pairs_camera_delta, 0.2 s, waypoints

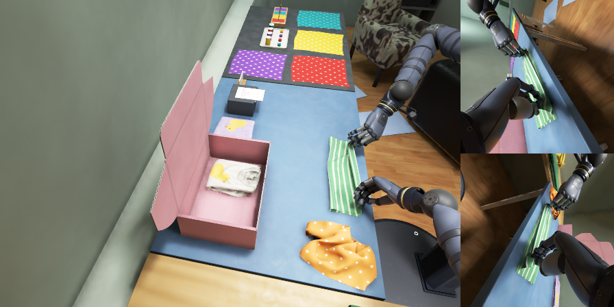R 462 -45 1060, -56 44 70, -27 70 -66, 0, tips 13 52 119, 21 56 126, 4 58 127, -12 50 122, -27 52 109. L 408 148 882, -58 50 65, -14 73 -67, 0, tips 16 -54 121, 23 -63 125, 5 -39 121, -12 -50 122, -27 -52 109. Base. Camera 1588, -1 -68 -73

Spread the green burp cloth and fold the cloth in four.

R: position x=+5 y=+8 z=+7 rotation rx=+1.0 ry=-1.5 rz=+1.3 thumb thumb_x=+6 thumb_y=+22 thumb_z=-14 index index_x=-2 index_y=-21 index_z=-10 middle middle_x=+1 middle_y=-15 middle_z=-7 ring ring_x=+0 ring_y=+1 ring_z=+0 little little_x=+0 little_y=+1 little_z=+0 | L: position x=+6 y=+9 z=+7 rotation rx=+0.2 ry=-1.4 rz=+1.3 thumb thumb_x=+4 thumb_y=-26 thumb_z=-17 index index_x=-2 index_y=+20 index_z=-8 middle middle_x=+0 middle_y=+3 middle_z=-2 ring ring_x=+0 ring_y=-1 ring_z=+0 | base forward=+0 left=+0 turn_left=+0.0
